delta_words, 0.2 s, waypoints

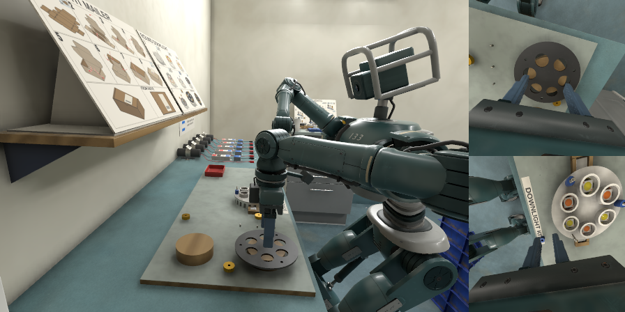R 169 312 852, -1 100 0, -100 -1 2, 23. L 85 309 505, 0 100 0, -5 0 -100, 70. Base. Camera 392, 1 25 97, 100 -3 0

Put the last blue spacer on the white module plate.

R right 13 down 11 away 20 cw 6 L right 0 B500500500
